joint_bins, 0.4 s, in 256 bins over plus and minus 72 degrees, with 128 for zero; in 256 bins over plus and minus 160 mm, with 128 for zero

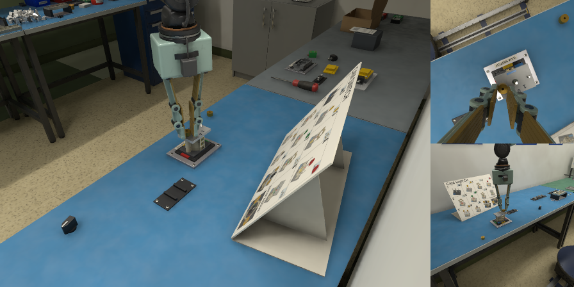R joints -30 35 99 0 46 -89, 705 390 104, 0 1 -100, 88 48 1, 20. Torso joints 46. Base. Camera 865 -277 553, -10 80 -59, 99 12 -1

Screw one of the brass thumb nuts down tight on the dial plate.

128 128 129 128 128 190 22 128 128 128 128
